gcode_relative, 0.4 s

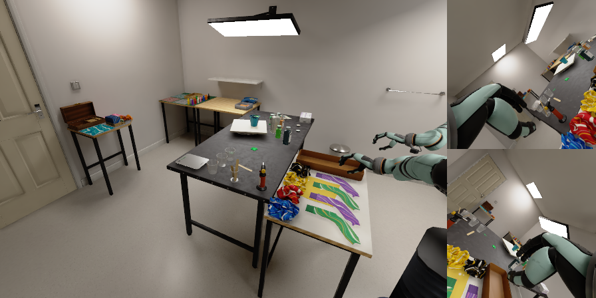R 498 -174 1141, 57 0 -82, 82 0 57, 29, tips 12 19 104, 18 60 105, 3 60 105. L 496 177 1141, 57 0 -82, -82 0 -57, 29, tips 13 -18 104, 18 -60 105, 4 -60 105. Base. Camera 208 1054 1615, 71 -54 -45, -61 -79 0

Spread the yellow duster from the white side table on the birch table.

T1 G91 G1 X0.3 Y0.2 Z0.0
M100 (base) 14.1 -41.8 5.1
